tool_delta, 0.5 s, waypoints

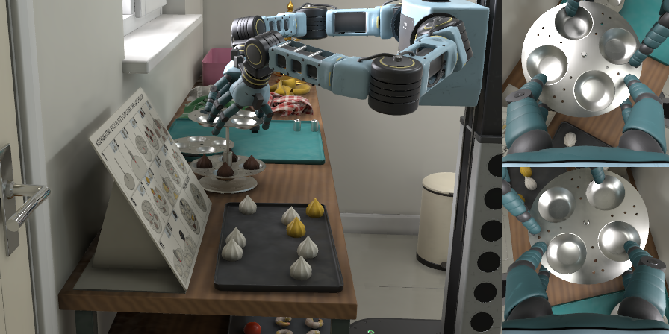R -34 395 1710, -14 82 -55, -97 0 25, 108, tips 18 -62 131, 19 62 131, -19 62 131, -19 -62 131. L -23 395 1605, -25 82 51, 90 0 44, 108, tips 19 62 131, 19 -62 131, -19 -62 131, -19 62 131. Base. Camera 564, 0 30 95, 100 -1 0

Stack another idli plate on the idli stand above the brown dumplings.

R480498531500500500501t500500499i500500500m500494502r500502501 L480501531499500501499i500500500m500506502r500499501 B500500500
